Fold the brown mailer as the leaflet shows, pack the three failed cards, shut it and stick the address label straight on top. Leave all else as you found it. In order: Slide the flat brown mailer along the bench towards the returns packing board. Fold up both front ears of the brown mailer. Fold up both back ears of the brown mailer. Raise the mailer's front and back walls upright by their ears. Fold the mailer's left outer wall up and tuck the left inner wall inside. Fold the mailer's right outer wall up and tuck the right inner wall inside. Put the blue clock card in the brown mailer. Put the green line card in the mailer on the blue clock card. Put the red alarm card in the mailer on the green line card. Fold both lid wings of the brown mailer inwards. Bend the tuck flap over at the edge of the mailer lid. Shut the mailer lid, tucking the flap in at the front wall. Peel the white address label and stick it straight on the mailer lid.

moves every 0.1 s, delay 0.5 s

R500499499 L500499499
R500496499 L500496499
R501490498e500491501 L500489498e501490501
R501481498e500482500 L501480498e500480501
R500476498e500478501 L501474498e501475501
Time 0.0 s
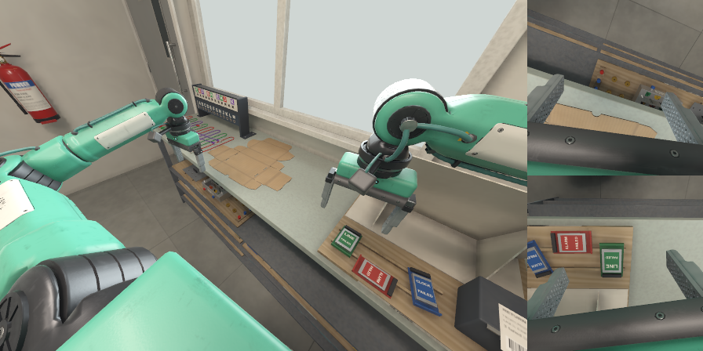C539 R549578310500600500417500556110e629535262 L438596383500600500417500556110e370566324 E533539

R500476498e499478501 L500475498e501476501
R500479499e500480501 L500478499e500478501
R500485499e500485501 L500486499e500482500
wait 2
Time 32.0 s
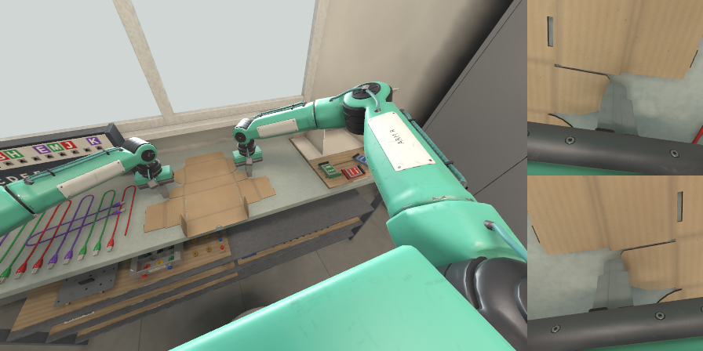C545 R488640388502600500406502467000e567550354 L407639360498600499406498466000e367572278 E480545

R507520501 L495520496e499509497
R500515498 L501515499e503504503
R496505497 L505504501501500499500e503503503
L509492503503500494500e499503498
L509486503505500488500e494503492
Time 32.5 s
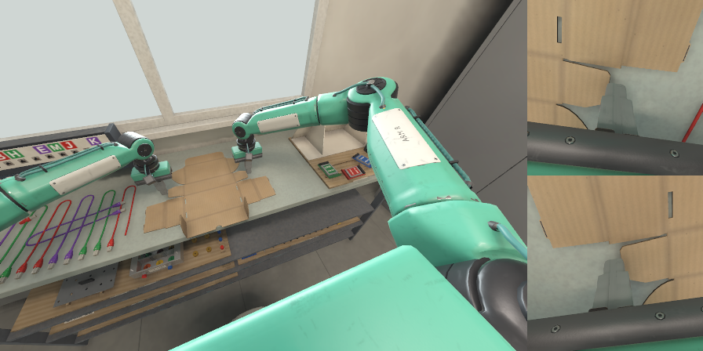C545 R489636389501600499406501467000e568547354 L407636360499600499406499467000e366570278 E480545

R499499499 L512482504506500484500
L516484504505500485500
L520489506503500490500
L525495508501500497500
L527500509498500507500
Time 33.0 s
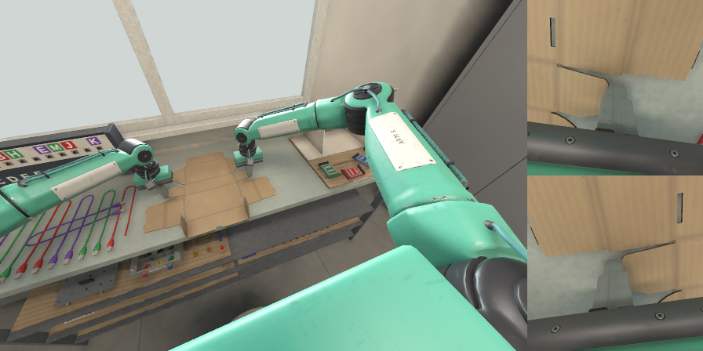C545 R488641388500600499406500467000e568550354 L408639360505600502406505467000e365573277 E480545

R500498499500500501500 L528502509495500514500
R497492498498500507500 L526507508495500516500
R493486496496500513500 L522512507495500514500
R490483495495500515500 L515513504497500509500
R486484494495500515500 L509512502
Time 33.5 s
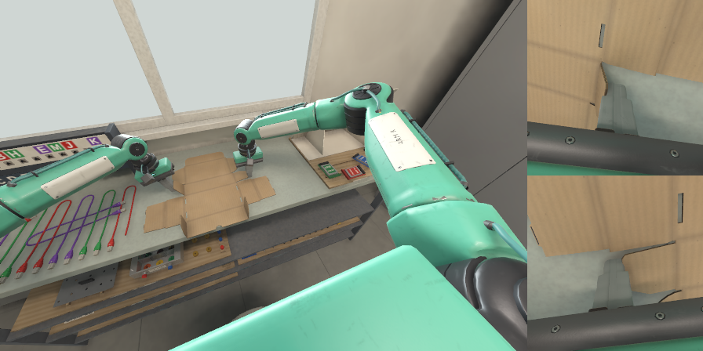C545 R488641389500600499406500467000e568550354 L418633364521597507408522467000e364574275 E480545

R481488492496500510500 L503508500
R477493490499500503500e485500502
R473500490502500493500e463492503 L501504499
R472504490505500486500 Le502499502
R474508490506500484500
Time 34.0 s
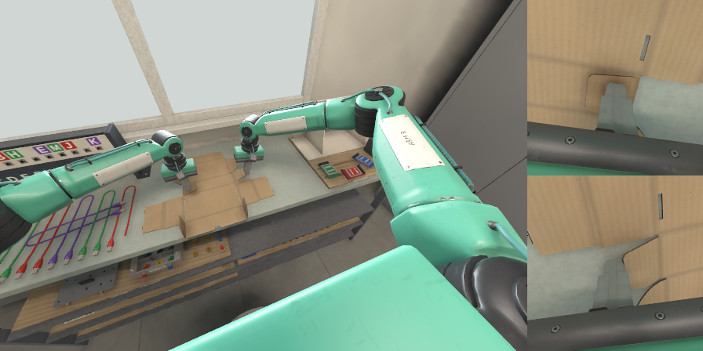C545 R484636387483598494407482467000e574552353 L428638367499600500406499466000e377572289 E480545

R479512491506500486500
R487515494503500491500
R493511497501500497500 L501502499
R499495499 L500491499
R501476500 L499476499
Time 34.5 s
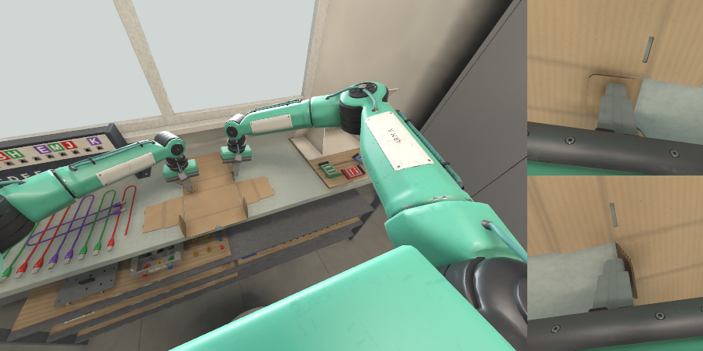C545 R472634383490599496406489467000e564550355 L429639368499600500406499466000e378572290 E480545

R503460500e505480498 L497460498
R504455500e506477497 L497454497
R503469500 L498469498
L499489499
R500500500
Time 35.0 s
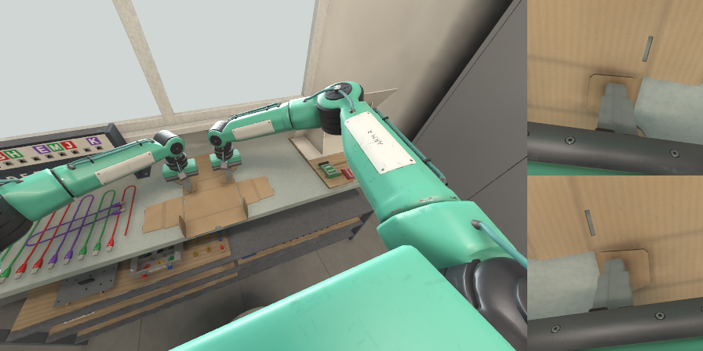C545 R467637381500600500406500467000e551550354 L429637367499600500406499466000e378571290 E480545

hold
hold
R501498498
hold
hold
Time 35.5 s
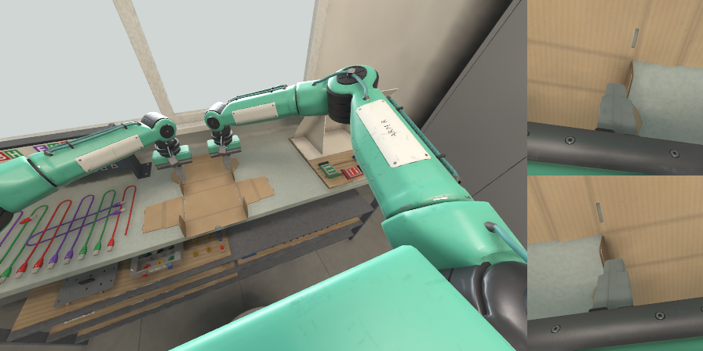C545 R468623382500600500406500467000e554541353 L427623367499600500406499467000e376564289 E480545

R501498501496500498510 L501496486511500504510
R501496501491500497516 L502492472523500508514
R501494500489500496500 L503493465528500510500
R501495501488499495505 L505496467528500510504
R503497505487499495500 L508499470528500510500
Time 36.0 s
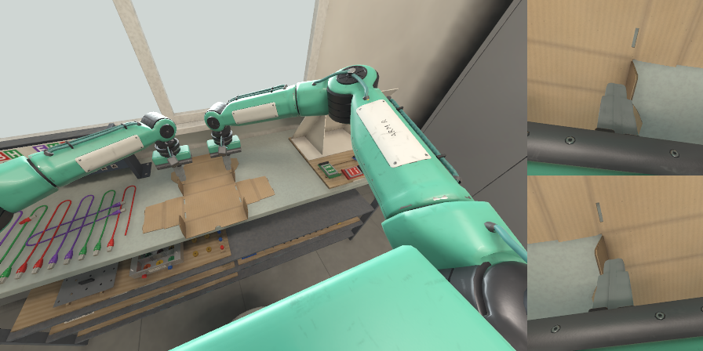C545 R468623381500600500406500467000e554541353 L427623367499600500406499467000e376564289 E480545

R504499506485500494505 L508501470527500511504
R504499506484500494500 L508501470527500511500e493511490
R504500505484500494504 L508499470528501510504e495515492
R504502505486500494500 L508497469528501510500e501521497
R503505504488500495500 L509497469528500510503e505527502
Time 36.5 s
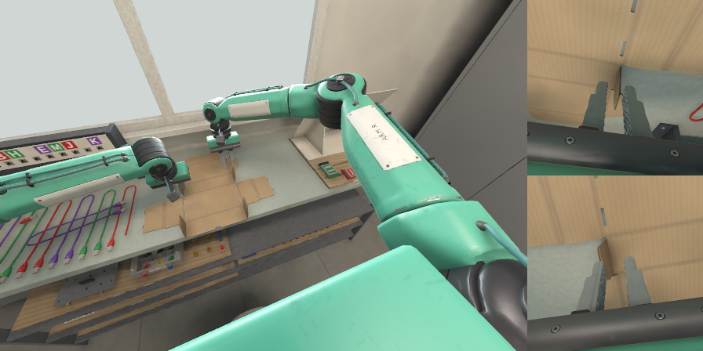C545 R468621383507598483406500466021e549545353 L429621354485590540406500466018e364563277 E480545

R503513502492500497500 L509499471527500510500e508528506
R503519501496500499500 L508503473525500509500e512529508
R502523499 L506512478519500507500
R501523499500500500495 L505521485512500505497e509534499
R501520499 L503527493506500503500e504539488
